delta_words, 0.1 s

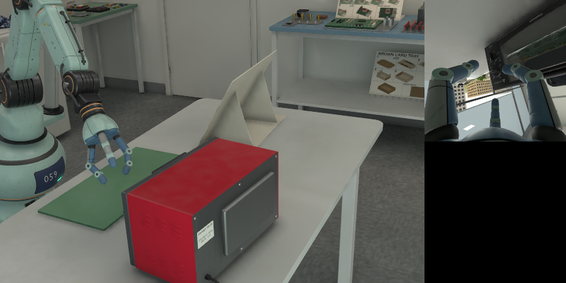R -266 584 1197, 37 73 -58, 85 -52 -10, 81, tips 0 -41 147, 21 12 147, -70 40 147. Base. Camera 1520, -2 40 92, 100 5 0

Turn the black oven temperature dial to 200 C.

R left 3 down 6 near 13 tipnear 2 cw 3 tipright 9 close 7t500512500i500500500m500500500 B500500500
